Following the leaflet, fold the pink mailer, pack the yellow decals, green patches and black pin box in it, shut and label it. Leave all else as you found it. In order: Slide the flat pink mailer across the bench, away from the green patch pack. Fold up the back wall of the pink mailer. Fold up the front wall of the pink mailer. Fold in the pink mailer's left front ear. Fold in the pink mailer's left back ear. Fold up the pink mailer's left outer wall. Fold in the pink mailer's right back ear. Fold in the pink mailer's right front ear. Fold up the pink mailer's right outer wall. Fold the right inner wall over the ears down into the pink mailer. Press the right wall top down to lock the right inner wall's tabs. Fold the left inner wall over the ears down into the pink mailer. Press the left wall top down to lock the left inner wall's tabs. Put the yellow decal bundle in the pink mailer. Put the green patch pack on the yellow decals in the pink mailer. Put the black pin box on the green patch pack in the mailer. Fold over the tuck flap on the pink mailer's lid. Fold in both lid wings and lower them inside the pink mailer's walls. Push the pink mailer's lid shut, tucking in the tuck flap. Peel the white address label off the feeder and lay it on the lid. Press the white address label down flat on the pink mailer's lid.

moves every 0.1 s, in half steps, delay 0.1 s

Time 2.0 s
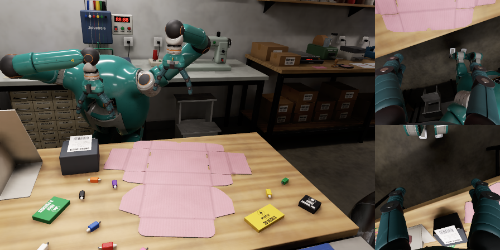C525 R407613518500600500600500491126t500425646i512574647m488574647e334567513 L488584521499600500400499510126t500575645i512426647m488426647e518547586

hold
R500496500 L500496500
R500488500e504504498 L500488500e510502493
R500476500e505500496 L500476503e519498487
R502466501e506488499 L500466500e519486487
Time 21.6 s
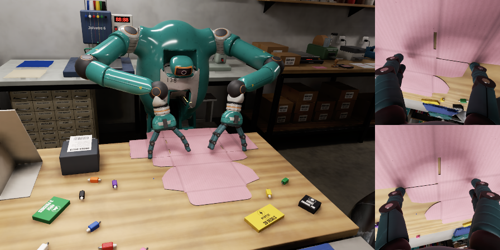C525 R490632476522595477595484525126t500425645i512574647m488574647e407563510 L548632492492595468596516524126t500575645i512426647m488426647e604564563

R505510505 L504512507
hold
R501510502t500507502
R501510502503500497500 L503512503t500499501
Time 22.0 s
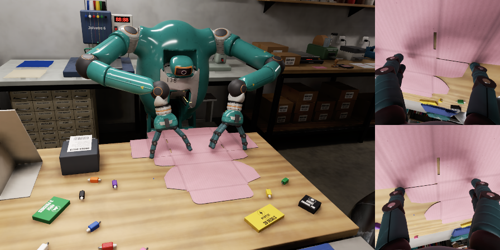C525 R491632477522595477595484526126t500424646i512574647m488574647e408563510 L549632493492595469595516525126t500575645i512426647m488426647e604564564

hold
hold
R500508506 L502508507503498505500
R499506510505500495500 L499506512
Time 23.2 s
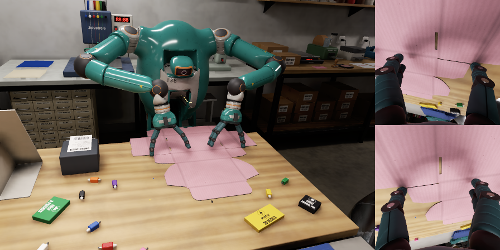C525 R490631481522595480595484527126t500428647i512574647m488574647e405562510 L547632497491596472595517526126t500577645i512426647m488426647e605564565

Lt500496501
Rt500499500 Lt500496502
Lt500495502
Rt500499500
Lt500495502
Lt500495502
R498504501t500499499 L498500501
R494484498 L502482501
R490462499504500499500t500499499 L511462497500500506500t500495502
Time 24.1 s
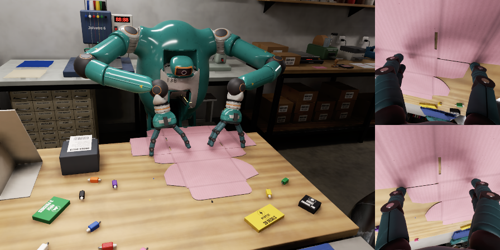C525 R490631481522596480595484526126t500426646i512574647m488574647e405562510 L547632497491596472595516526126t500576645i512426647m488426647e605564565

R494454521506500502500t500499500 L525450490497500520500t500499500
R501468552511500507500 L536456489493500535500t500503499e542482553
R509482581515498512500 L542468490490502545500
R514488601517498515500 L540476490489502549500
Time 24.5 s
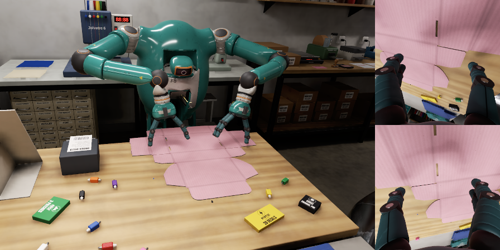C525 R489623488519597486596485526126t500425645i512574647m488574647e404558510 L552621495474592469591534525126t500573646i512426647m488426647e611560571

R514494609518498517500 L538484489489502549500
R514492609518498517500 L536482489489502549500
R514494609519500515500e549500488 L536482489489502549500
R517500608519500515500 L534484488489502549500
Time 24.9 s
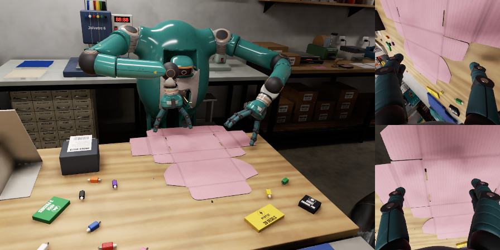C525 R491621512507600498596494526126t500425646i512574647m488574647e411558508 L560616493443573463572566519126t500575646i512426647m488426647e617564584

R523522601515498512500 L532486490489502549500
R528542590511498507500 L532486490489502549500
R526554567505500503500 L532486490489502551500
R520554543 L530486489489502551500
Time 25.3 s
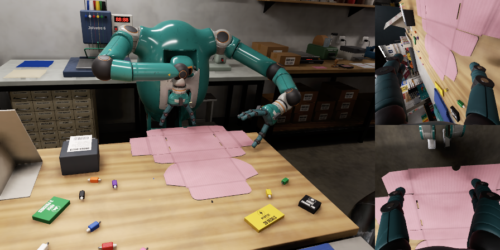C525 R496627533499600508597499526126t500425646i512574647m488574647e424562507 L567612490420544459543589512126t500575646i512426647m488426647e616577588

R511542520 L523492485490502547500
R502530507 L512500476491502541500
R500522500 L492522467495502528500
R498520499 L473540460498500514500
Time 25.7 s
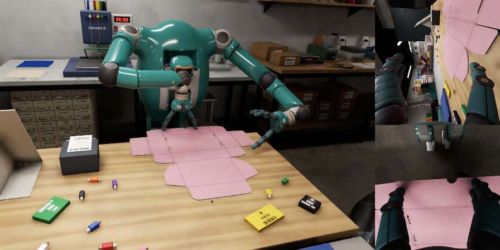C525 R498635537499600508597499526126t500425646i512574647m488574647e428569508 L571609486410513458512599504126t500575646i512426647m488426647e607588583

R498520499 L470540465
R500520500 L476528475500500500500
L474514483
R500504500 L464508486
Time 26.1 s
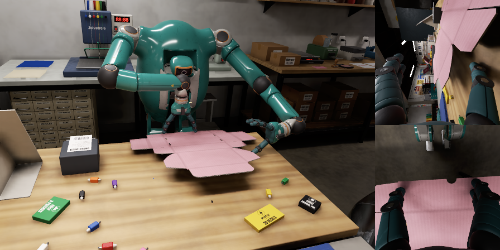C525 R498638537500600508597498526126t500425646i512574647m488575646e428571509 L565616479410508458508600503126t500575646i512426647m488426647e598591573

L457504489
Rm500499501 L457504489
R500502500m500498501 L456502488t500501499
L456502488
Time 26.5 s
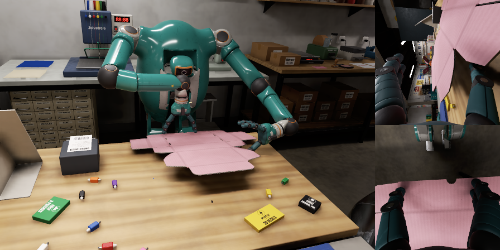C525 R498638537500600508597498526126t500425646i512574647m488575646e428571509 L556617477410509458508600504126t500574646i512426647m488426647e595593572

L461502490t500502499
L469502492
L481502495t500503499
hold
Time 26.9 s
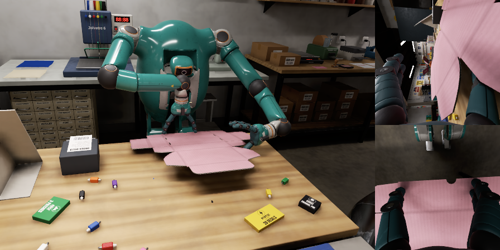C525 R498639537500600508597498526126t500425646i512574647m488575647e428571509 L549617475410509458508600504126t500574646i512426647m488426647e592594571

hold
Rm500498501
R500500500 Lt500504498
R500492500
R500486500m500497500
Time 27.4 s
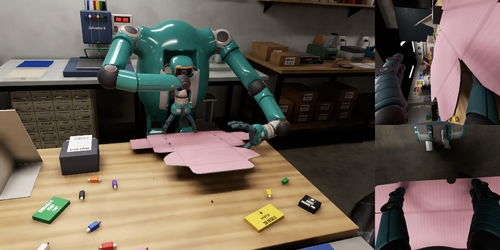C525 R498638537500600508597498526126t500425646i512574647m488574647e428571509 L548617475410509458508600504126t500574646i512426647m488426647e592595571

R501482498 Lt500505498
R501480498
R501476496m500501500
R500470492m500502500
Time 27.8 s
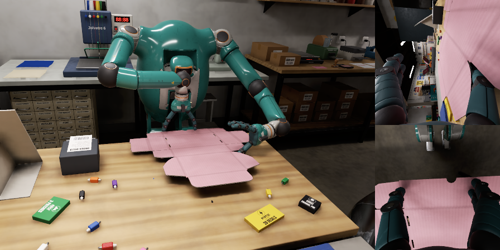C525 R498634537499600508597499526126t500425646i512574647m488571647e428569508 L548617475410509458508600504126t500574646i512426647m488426647e592595571

R500454477494500498500m500502500 Lt500505498
R502444463485500496500
R506460454472500490500
R511482451458502487500 Lt500505498
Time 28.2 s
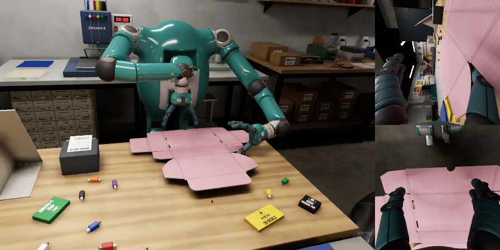C525 R499624531502600500597498526126t500425646i512574647m488574647e427563507 L548617475410509458508600504126t500575646i512426647m488426647e592595571

R513496450450502485500
R513500450450502485500 Lt500506498
R513502452450502485500
R513504452451502483500
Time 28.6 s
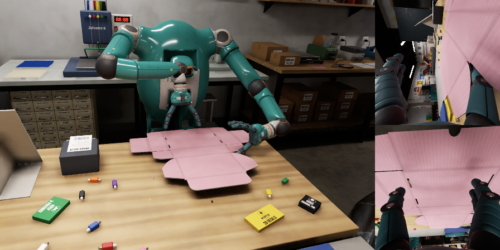C525 R501623519512593465597497525126t500425646i512574647m488574647e427561506 L548617475410509458508600504126t500574646i512426647m488426647e592595571

R513504452451502483500
R513508452452502485500e515516504
R510522463464500488500 Lt500506497
R506534477477500492500
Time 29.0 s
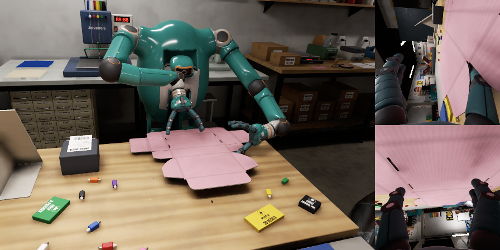C525 R504624510521576438597494525126t500425646i512574647m488574647e430564507 L548616475410509458508600504126t500574646i512426647m488426647e592595571

R503538490488500497500 Lt500506496
R503534497
R501528498
R500522500 Lt500507497
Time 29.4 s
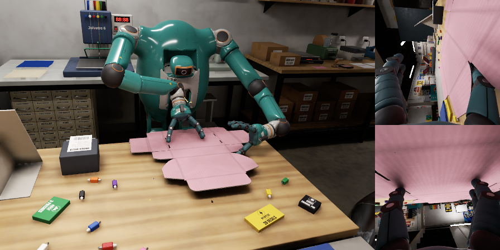C525 R505632506523568430596494526126t500425646i512574647m488574647e431570508 L548617475410509458508600504126t500575645i512426647m488426647e592594571

R499522502
R498526501 L504500501499502502500
R498524501 L507484506497506510500
L511466513493512517500t500506498
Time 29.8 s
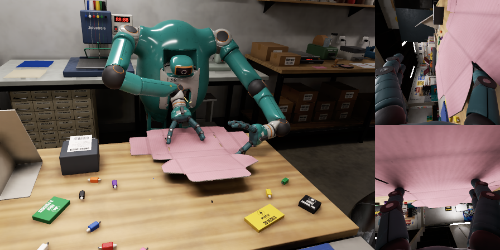C525 R505633506523567429596494526126t500424645i512573647m488574647e432571509 L548616475410508458507600503126t500576645i512426647m488426647e591594571

Rt500502501 L509452519492514523500
Ri500502500 L508446523491512525500t500497502
Rt500503501 L506450531491512525500t500493504e497516512
Ri500502499 L504456538491512525500t500490506e497522518
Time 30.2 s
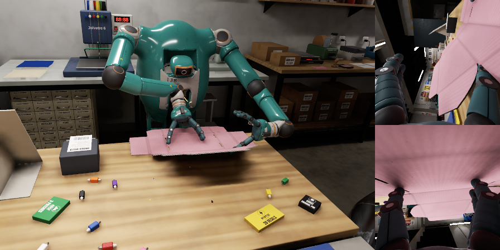C525 R505633506523567429596494526126t500424645i512573647m488574647e432572509 L551607480406490467491599496126t500586640i512426647m488426647e590595570

L499462543494510521500t500487506e497530528
Rt500503501 L492466545496510515500t500486506e500532539
Ri500502499 L485472550t500485506e508530548
Rt500504501 L482480551501506502500t500488505e516526556
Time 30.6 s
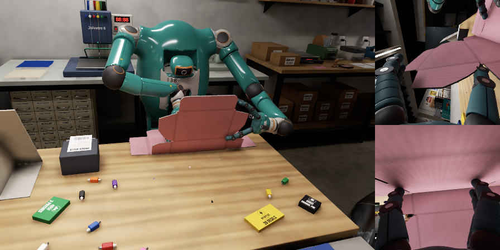C525 R505634506523567429596495526126t500424645i512574647m488574647e432572509 L551599490406477474478597493126t500578644i512426647m488426647e590600576

L482488553503506497500t500492503e522520558
Rt500504502 L481500555504504493500e524516558
L480504553503504490500t500498501
L479510548503504488500t500501500
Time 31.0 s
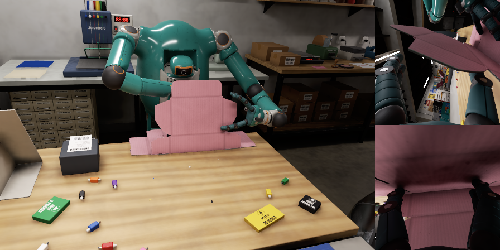C525 R505634506523567429596495526126t500424645i512574646m488574647e432572509 L547597501405480477481598495126t500569648i512426647m488426647e594605588

L481516539505502489500t500502499
Rt500504502 L486516529505502491500t500503499
Rt500505502 L494510515t500504498
Ri500501500 L500502500t500505498
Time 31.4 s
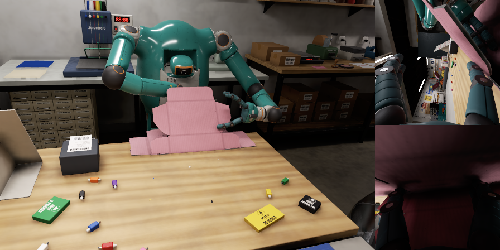C525 R505634506523567429596495526126t500424645i512574646m488574647e432572509 L543600510403489478490599497126t500570648i512426647m488426647e597606596

L510492478498500506500t500506498
L520484458499498512500t500506498
L527486437498496516500t500505498
L530494427496496515500t500504498
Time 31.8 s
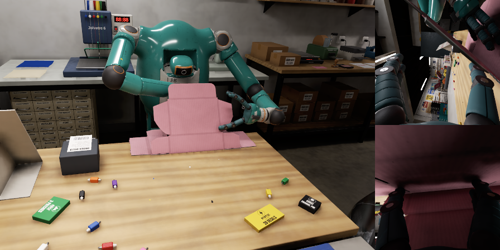C525 R505634506523567429596495526126t500425645i512574646m488574647e432572509 L545598504404483478484599496126t500574646i512426647m488426647e596606593

Ri500501500 L530504425497496512500
L532510434500496506500e484466429
L551512464501496502500
L576508493t500499500
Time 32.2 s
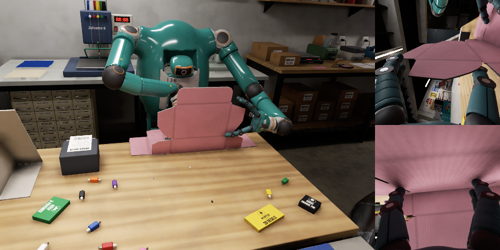C525 R505633506523567429596495526126t500425645i512574647m488574647e432572509 L552599490406476476476597494126t500578644i512426647m488426647e590601577

L594506511501496498500t500498501
L597504516t500498501
Rt500505502 L579504513
Ri500501500 L554502508
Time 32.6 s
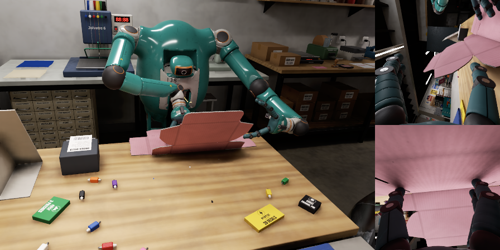C525 R505633506523567429596495526126t500425645i512574647m488574647e432572509 L572600493407476473477597493126t500576645i512426647m488426647e594594573

Ri500501500 L526502503
Ri500501500
Ri500500499
Ri500500499
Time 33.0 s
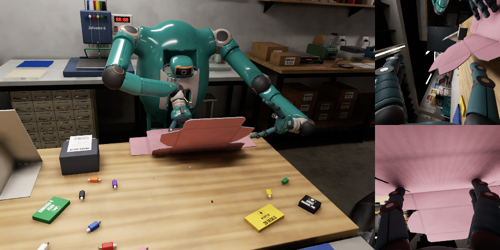C525 R505633506523567429596495526126t500425645i512574647m488574647e432572509 L577600494407476474477597493126t500576645i512426647m488426647e595589569

hold
Rt500506502
Ri500499501
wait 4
L501502496
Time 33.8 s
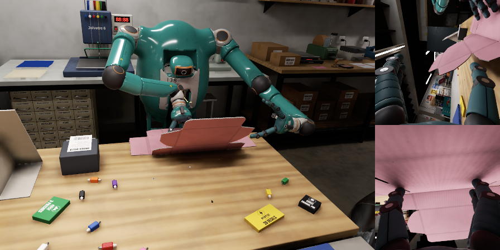C525 R505634506523567429596495526126t500424645i512575646m488574647e432572509 L577600494407476474477597493126t500575645i512426647m488426647e594589569

hold
Ri500498501 L501502496
hold
Rt500507502
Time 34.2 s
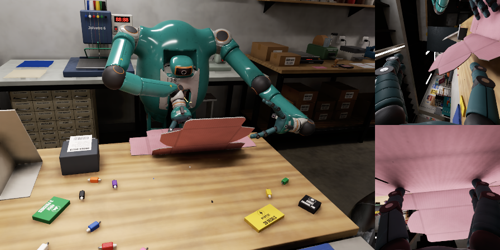C525 R505634506523567429596495526126t500424645i512575646m488574647e432572509 L577600493407476474477597493126t500575645i512426647m488426647e594589568

R498520501 L500504500
R499510502506500500500 L497502512503498497500
R499498502t500507503 L493502525505494491500
R499488502507498498500i500497501e493482494 L493500535503494490500e536536588
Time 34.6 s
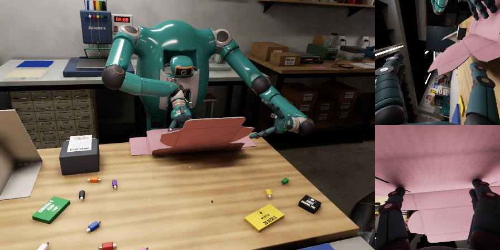C525 R505634506522567429597495526126t500425645i512575646m488574647e432572509 L576601494406478473478597494126t500575645i512426647m488426647e596591571

R502480501508500500500t500505502i500497501 L489498541503494488500e532526583
R503484497517500505500t500497499i500500499 L482500553506492485500e524532597
R503492497529500508500t500495498i500501499 L479500565509490482500e522530611
R503494495535500509500t500495498 L476500574508488479500e526516619
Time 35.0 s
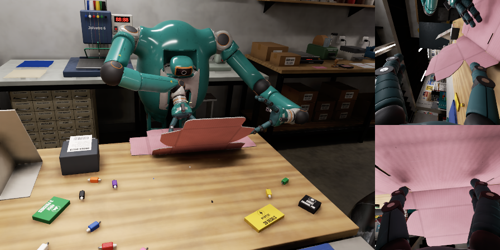C525 R505630506521575437597495526126t500429647i512572647m488574647e431567507 L573601505406490466490599497126t500575645i512426647m488426647e603599591

R505496495540500513500t500497499 L471500587509486475500e531498631
R508498494546502514500i500501500 L465500598511486476500e528484636
R508498494548502515500t500499500 L455502600508490477500e520478627
R508498494548500515500 L443510597507492483500e507478614
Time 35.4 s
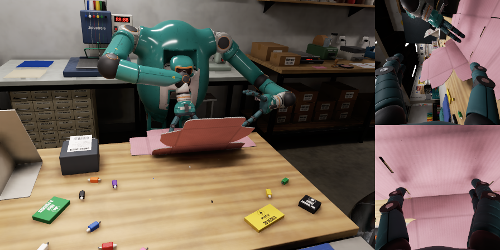C525 R506629505514590458597496524126t500425646i512574646m488574647e429560506 L567600521410507457506600504126t500575645i512426647m488426647e609599619

R506502493550500515500 L435518590505496491500e492488599
R508498494546500514500 L428518582501498496500e482494584
R504514499533500509500 L423526579501500498500
R502524501519500505500 L424528577
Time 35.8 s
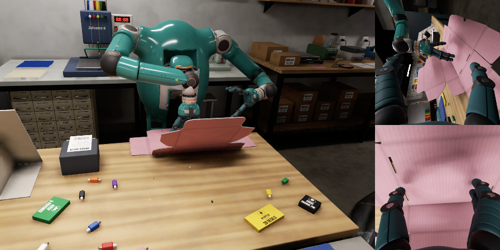C525 R508629505502600495597499522126t500425646i512574646m488574647e432557506 L552604542413517453515598508126t500575645i512426647m488426647e608596642

R500528500 L425530573
R500526500 L428538561
R499526502 L439560534e467522524
R500526500 L453576504500500500500
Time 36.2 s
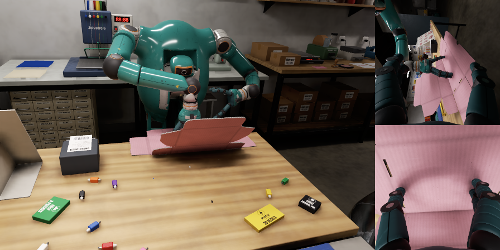C525 R508634505501600500597499522126t500424645i512574646m488574647e434560506 L536612557413517454515599508126t500575645i512426647m488426647e600597656

R498524499 L467564477502490501500
L476542458502478501500
Rt500503501 L481520445501468498500
L486500444501466498500
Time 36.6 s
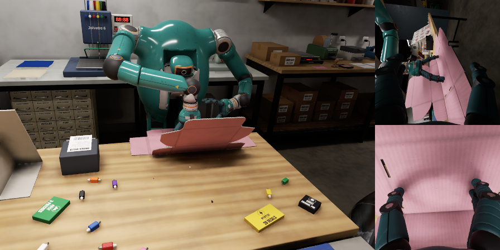C525 R509634505502600500597498522126t500423645i512574646m488574647e434561506 L529624551419517444514599510126t500575645i512426647m488426647e593605656

Rm500501500 L491476464
Rt500504502 L498462485500498500500
L504454486498510499500t500498501
Rt500505502 L504452485498516501500
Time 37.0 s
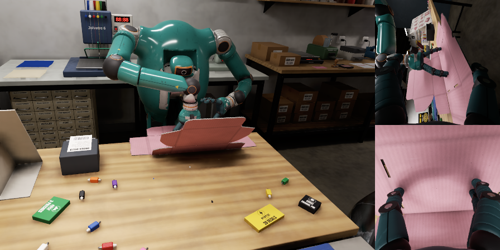C525 R509634505502600500597498522126t500423644i512574646m488574647e434561506 L527619545425518436513598512126t500578644i512426647m488426647e594606653

Rt500505502 L506452479498518501500t500496502
Ri500500501 L505456472498518499500t500495502
Rt500506503 L507462465500518500500t500494503
L509468459500518500500t500493503
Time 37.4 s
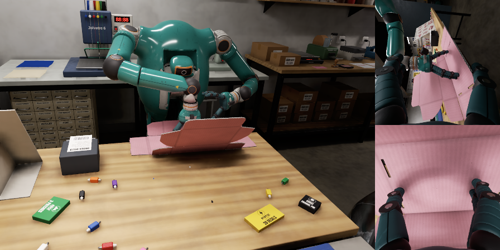C525 R508634505501600500598499522126t500423645i512575647m488574647e434561506 L528610541418517446514598510126t500578644i512426647m488426647e600604644

L510474455498518499500
Ri500499500m500500499 L510482453498518499500t500493503
Rt500506502 L511490451498518499500t500492503
L511498451498516499500
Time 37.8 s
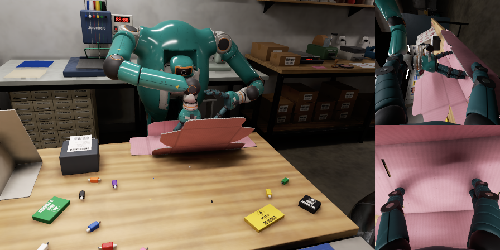C525 R508634505501600500598499522126t500424645i512575647m488574646e434561506 L530606533411518457516598509126t500578644i512426647m488426647e604604630

Rt500507502 L510504455498512499500t500492503
Rt500507503i500498501 L508508463496510499500e497502456
Rm500499501 L506506477e498500475
Ri500497501 L503500495496500501500t500500501
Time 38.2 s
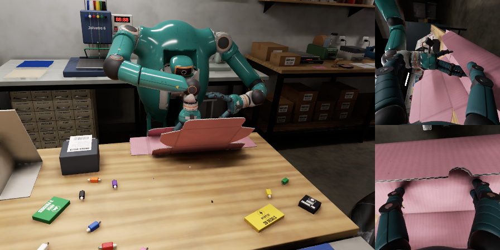C525 R508634504501600500598499522126t500424645i512575646m488575646e435561506 L531607526408518465516598507126t500570648i512426647m488426647e604605618

Rt500507503 L496494522498492501500t500502500
Rm500499501 L492494545498484499500t500503499
Rt500508503i500497501 L490504561498478499500t500505498
L495514567498476499500t500506497
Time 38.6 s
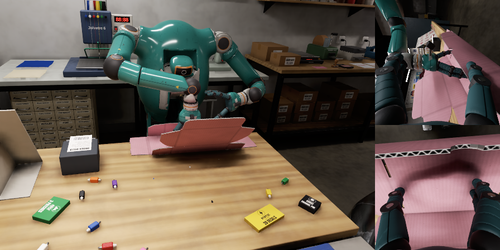C525 R508634504501600500598499522126t500424645i512575646m488575646e435561506 L530606532411518458516598508126t500570648i512426647m488426647e604604624

Ri500496502 L517518562498484499500
Rm500498501 L540518552500492500500
Rt500508503 L545516539
L536512526e496486538
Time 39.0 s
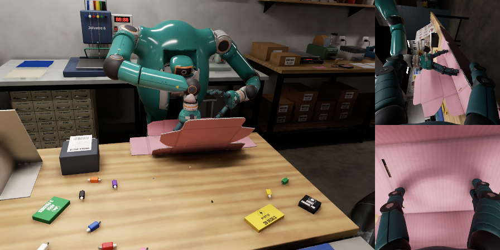C525 R508634504501600500598499522126t500424645i512575646m488575646e435561506 L535610544416518448515598509126t500575645i512426647m488426647e602602645

L520506511e499492518
Rt500509503 Le501498504
Ri500495502
Rm500498501
